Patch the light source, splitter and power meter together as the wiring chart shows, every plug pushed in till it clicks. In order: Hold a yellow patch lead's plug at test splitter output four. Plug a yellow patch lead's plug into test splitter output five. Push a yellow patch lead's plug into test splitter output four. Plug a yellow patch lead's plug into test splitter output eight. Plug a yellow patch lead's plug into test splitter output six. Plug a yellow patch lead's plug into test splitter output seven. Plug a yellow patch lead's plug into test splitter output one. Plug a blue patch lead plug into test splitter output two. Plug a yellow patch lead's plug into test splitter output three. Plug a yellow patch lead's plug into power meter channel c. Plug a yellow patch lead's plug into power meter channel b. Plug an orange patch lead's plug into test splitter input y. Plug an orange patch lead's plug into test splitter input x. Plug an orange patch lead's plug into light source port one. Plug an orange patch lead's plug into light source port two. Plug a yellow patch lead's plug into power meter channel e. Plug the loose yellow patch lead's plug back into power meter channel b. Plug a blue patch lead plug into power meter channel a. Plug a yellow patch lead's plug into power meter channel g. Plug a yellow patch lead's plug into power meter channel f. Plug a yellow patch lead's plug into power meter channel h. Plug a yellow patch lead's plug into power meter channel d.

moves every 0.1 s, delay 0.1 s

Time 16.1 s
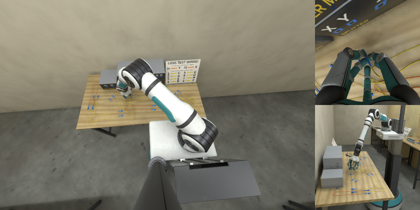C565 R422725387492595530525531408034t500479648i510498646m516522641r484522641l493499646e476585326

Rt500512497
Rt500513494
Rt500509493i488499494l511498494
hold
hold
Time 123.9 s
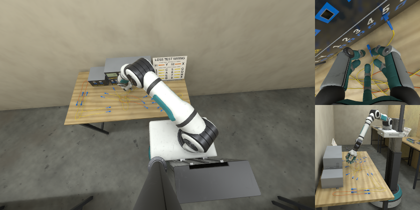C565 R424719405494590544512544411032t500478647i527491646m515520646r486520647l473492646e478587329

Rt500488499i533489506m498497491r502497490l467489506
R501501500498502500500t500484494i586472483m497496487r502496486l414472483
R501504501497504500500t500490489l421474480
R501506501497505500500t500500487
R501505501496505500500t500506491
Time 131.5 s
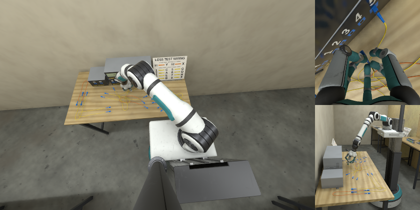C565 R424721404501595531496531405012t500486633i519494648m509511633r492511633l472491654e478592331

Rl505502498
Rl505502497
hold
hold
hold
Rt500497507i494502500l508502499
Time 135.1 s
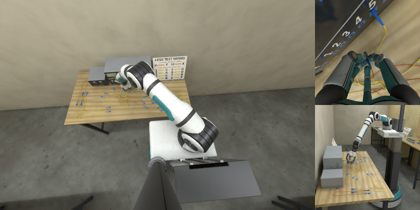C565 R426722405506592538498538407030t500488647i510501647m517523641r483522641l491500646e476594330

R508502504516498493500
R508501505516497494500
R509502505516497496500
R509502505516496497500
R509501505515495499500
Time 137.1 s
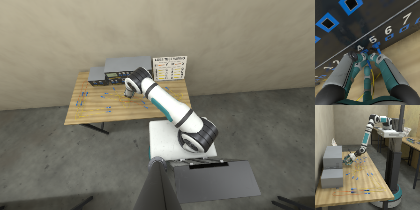C565 R436724418499556583512583445029t500488646i510501647m517523641r483522641l491500646e475601330

R501499503505499500500
R501499502510499501500
R500499502512499501500
R500499502512499501500
R501499503512499501500
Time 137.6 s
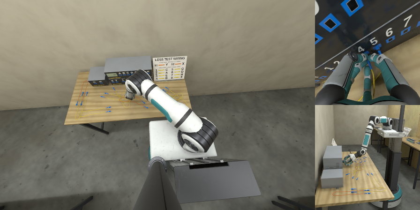C565 R436724419498546589512588454028t500489646i510503646m516523641r483522641l491502646e474606331

R501499503512499502500
R500499503508499501500
Rt500492501
Rt500488502
Rt500488502
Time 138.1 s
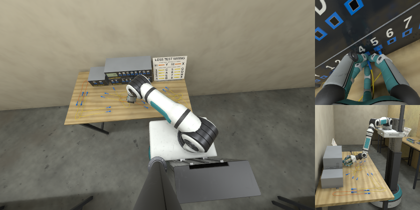C565 R436725420496533594512594468030t500486646i510503646m516523641r483522641l492502645e473613330

Rt500503501m496495501r504495501
Rt500509501
Rm496495501r504495501
Rt500507499m497495501r504495501
Rm497495501r504495501
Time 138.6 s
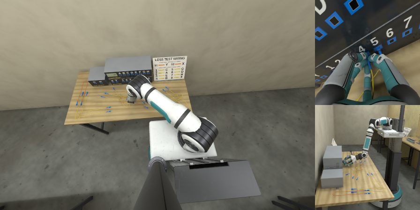C565 R436725420496533594512594468023t500487648i510503646m513519642r487518642l492502645e473613330

Rt500507497m497495500r504495500
Rt500509496m497495500r504495500
hold
Rt500503498m497494500r503494500
Rt500504497m497494500r503494500
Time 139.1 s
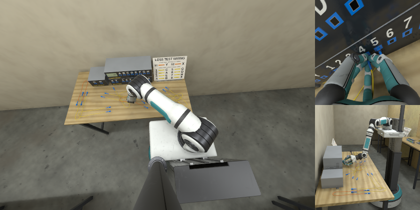C565 R435725420496533594512594468015t500490648i510503646m510516645r491515645l492502645e473613330

Rt500506496m497494500
Rt500508495m497494500r503494500
Rt500510494
Rt500512493m498494499
hold
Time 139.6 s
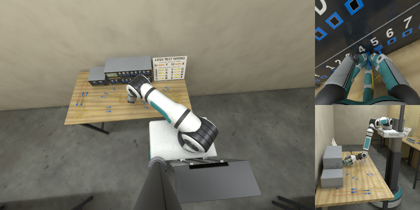C565 R435725420496533594512594468011t500491647i510503646m508515649r493513649l492501645e473613330

R500496505
R500496508
R500496510
R500498508
Rt500495504m498493499r503492498
Rt500492506
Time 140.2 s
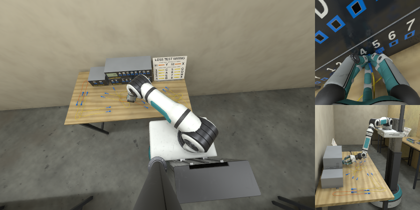C565 R435724422496532595512594468008t500495644i511503647m508514649r492513649l491500646e473613331

Rt500491506
Rt500490505
R501498505
R501498503t500490504i490499495
R501498501
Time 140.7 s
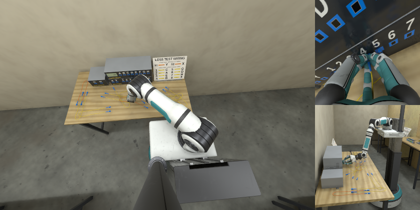C565 R435724421496533594512594468008t500492648i511500647m508512650r492511650l491498646e473613331

R501497501
Rt500502498
Rt500504497
Rt500506496
Rt500491500i506498501m504505501r496505501l494498501
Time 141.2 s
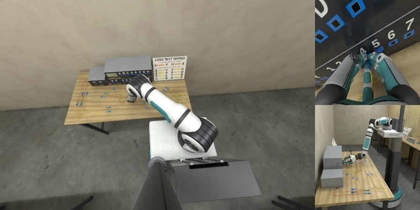C565 R435724421496532594512594468008t500491647i511499647m507512650r493510649l491497646e473613330

Rt500491500
Rt500491499m504505500r496505500
Rt500490499i506498500m504505500r496505500l494498500
Rt500490499i506497500m504505500r497505500l494497500
Rt500486502i506497500m504505500r497505500l494498500
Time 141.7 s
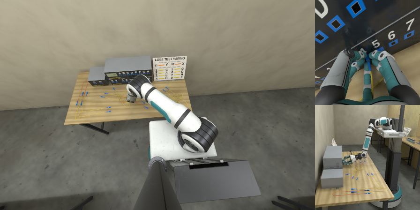C565 R435724421496532595512594468024t500482643i517498647m512518650r488516650l485495647e473613330

Rt500486506i504498501m504505500r497505500l495498500
Rt500490507i500500502m504505500r496505500
Rt500500505i497501501m504505499r496505499l500501500
Rt500505503i496502500m504505499r496505499l502501500
Rt500506502m504505499r496505499
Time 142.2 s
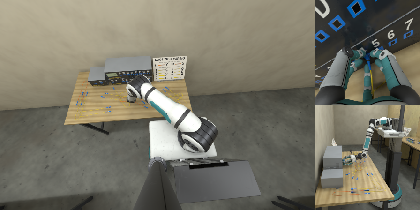C565 R435724421496532595511594469037t500479646i520496649m517525649r483523649l480493647e473613331

Rt500502503i498501499m503504499r496505499
Rt500494504m502502498r498503498
Rt500485504m500500498
R502500498t500487501m500500499
R503502493t500490499
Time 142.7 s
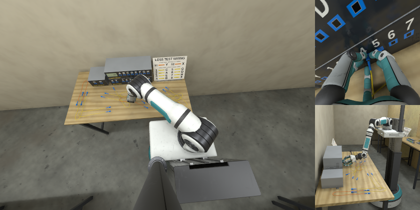C565 R435724421496532595512594468041t500484647i517497648m520528647r479528647l481494646e473613330

R503502491t500490499
Rt500495500i500499500
Rt500502501i501498499
Rt500506501i502497499l499500500
Rt500506500
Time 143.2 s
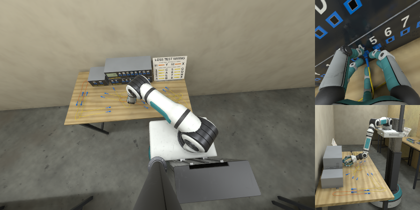C565 R436725418496532595511594468047t500474647i517496647m520528647r479528646l481494646e472613329

Rt500504500
R500498499i501499500
R500498500t500501500
hold
hold
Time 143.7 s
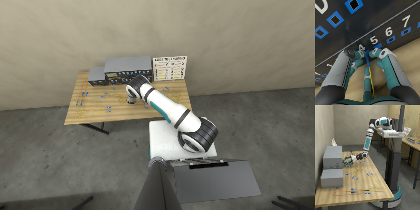C565 R436725418496532595511594468044t500480647i519494647m520528647r479528646l481494646e472613329

hold
Ri492502499l508502498
Ri491503498
Ri491503497l508502498
Ri490503495l509503497
Ri490503495l509503497
Ri490503495l509503496
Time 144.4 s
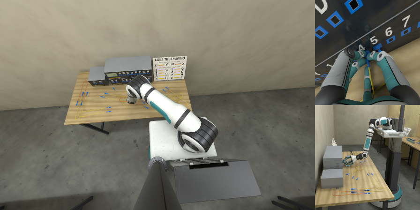C565 R436725418496532595511594468044t500480647i510497644m520528647r479528646l490497644e472613329

Ri489503494l510503494
hold
hold
R501499500
R501498502
Rl510501495
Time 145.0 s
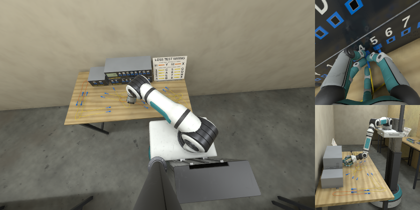C565 R436725419496532595511594468044t500480647i508499644m520528647r479528646l491498644e472613329

hold
hold
Rt500509500m497495501r504495501
hold
Rt500509500m496495501r504495501
Rt500506500m496495501r504495501
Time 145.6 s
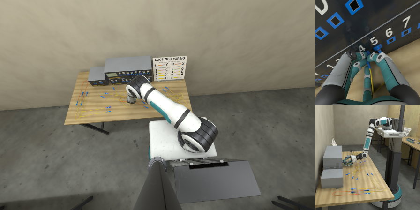C565 R436725419496532595511594468035t500486647i508500644m518525648r482525647l491499644e472613330

Rt500504499m496495500r504495500
Rm496495501r504495501
Rt500503498m496495500r504495500
hold
hold
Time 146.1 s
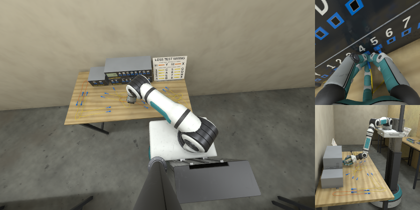C565 R436725419496532595511594468020t500491647i508500644m513518649r487518649l492499644e472613330

R501499503
R501499506
R501498508
R500499509t500501500m497495500r504495500
R500499509
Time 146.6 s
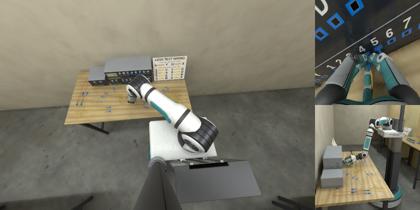C565 R435724420496532595512594468016t500492646i508502643m511516648r489516648l492501644e473613331

Rt500500501m497495500r504495500
Rm495493498r505493498
Rm495492496r504493497
Rm495492497
R500499510
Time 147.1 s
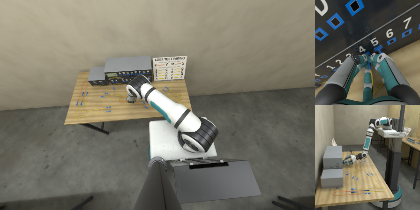C565 R435724420496533594512594468009t500492647i508502643m509513650r493512649l492501644e473613331

R500498511t500500499r503492497
Rt500500498m496493496r505489494
Rr505487493
Rt500501498r504486492
R499498511t500502498r504486492
Rt500504499r504486492
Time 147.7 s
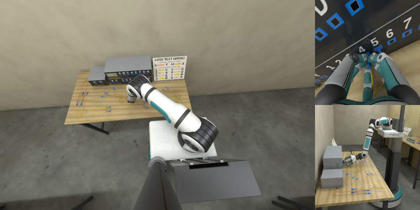C565 R435724421496533594512594468008t500491646i508501643m508513650r493510648l492500644e473613331

hold
R499498512
R499499513t500500501r503496498
R499499513500500504500r504493497
R500500509500500506500t500501501r506491495
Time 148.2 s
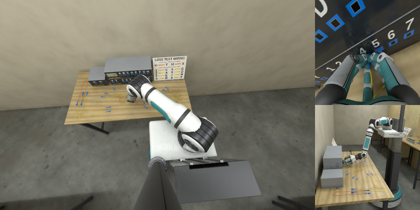C565 R435724422496532594511594468007t500492647i509501643m508513650r494510648l492499644e473614331

R500499508500500501500t500501500r506489494
R500499508501500495500r506487492
R500500508501500493500t500501499r505487492
R500500508501500494500
R500499508500500499500
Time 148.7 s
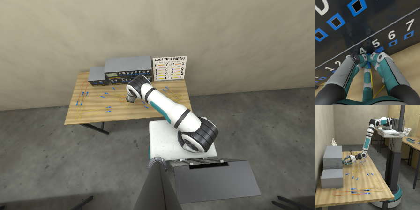C565 R435724422497532595515594468007t500492647i509501644m508513650r494509648l492499644e473614331

R500499508500500505500
hold
hold
hold
R500499505
R501499503
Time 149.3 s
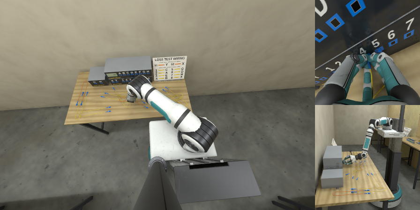C565 R435724422497532595512594468007t500491647i509500644m508512649r494509648l492499644e473614331

R501498500t500501499r502497498
R501498498t500502499r504495497
R501498498t500504497r505494495
Rt500506497r507492494
Rt500507496i489502494r508491493
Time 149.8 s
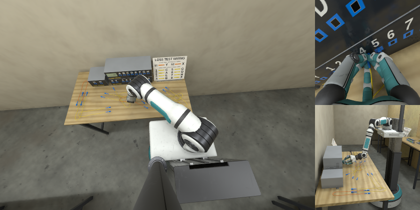C565 R435724420496532595512594469007t500491647i509499644m507511649r493508648l492498644e473613330

Rt500508496r509490492
hold
hold
Rt500491500i506498500m504505501r496505501l494498501
hold
Rt500491500i506498500m504505501l494498500
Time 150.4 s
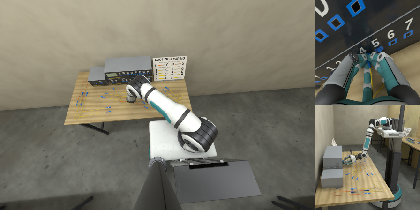C565 R435724420496532595512594469011t500489646i511499644m509513649r493510648l490497644e473613330

Rt500492500i506498500m504505500r496505500l494498500
Rt500497500i506497500m504505500r496505500l494498500
R502499499i507496502m504505500r496505500l492497502
Rt500501501i505497502m504505500r496505500
Rt500501500m504505499r497505499
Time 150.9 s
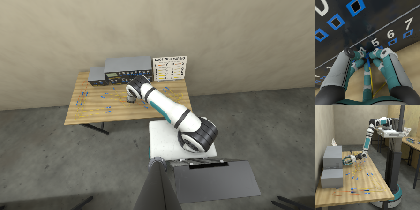C565 R435724420496532595512594469028t500481646i520495645m514521650r487517648l481494645e473613330

Rt500501500i501499501m504505499r497505499l499499501
Rt500501500m504505499r497505499
Rm504505499r496505499
Rm504505499r496506499
Rm504505499r495507500
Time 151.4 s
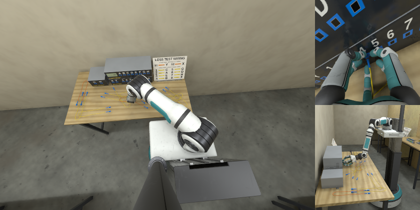C565 R436724420496532595512594469039t500482647i522493646m520527648r482524646l479493647e473613330

R501496495r495506501
R501489485
R501483476
R501481473
R502484478
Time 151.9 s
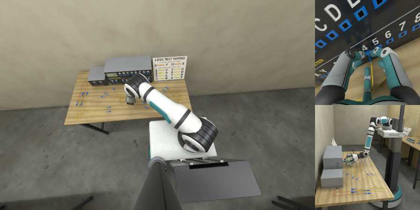C565 R436720413496532595512594469048t500482647i522493646m523532647r477531647l479493647e471608328

R501492488
hold
hold
hold
R508494490497499496500t500483499i548484505m501502496r499503496l451484505
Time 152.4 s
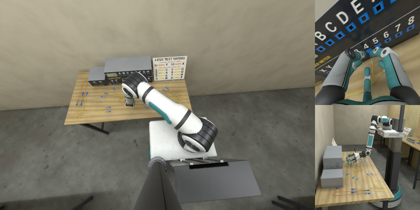C565 R436717409496532595512594469048t500482647i522493646m523532647r477531647l479493647e470603325

R515490481493497491500t500480493i591470483m499499492r501500492l409470482
R520487475488495486500t500488489m497496489r503497489
R525487473484493482500t500499488m496493490r505494490
R532487476481492482500t500506492m495492493r505492493l484495488
R539490481479492482500t500507497m494492497r506492497
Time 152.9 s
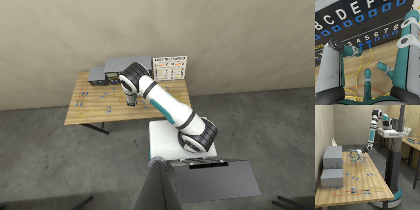C565 R445712398498551586536581453049t500467634i610464632m519526635r481527635l391464631e473587323

R548493489478493484500r506492499
R554496496477493486500t500504500m496496500r503496500
R558498500476492489500t500503500m497496500r503496500
R559499501477492493500t500504500
R559499502478492497500t500504500
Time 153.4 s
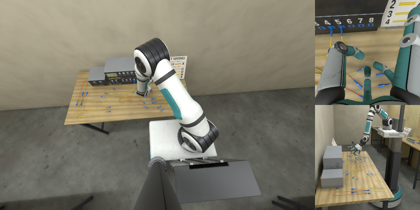C565 R472711393503582558561544434030t500475633i612463630m513518633r487518633l387463629e490566328

R556500502480492501500t500502499m499499499r501499499
R544500502486494503500t500504498i499501501m498497498r502497498l503501503
R531502501492496504500t500500499i500500499m500499500r500499500l500501500
R524503500494497504500t500502499i499500500m499498499r501498499l501501501
R525503500494497503500t500501501i501499499m501501501r499501501l498500499
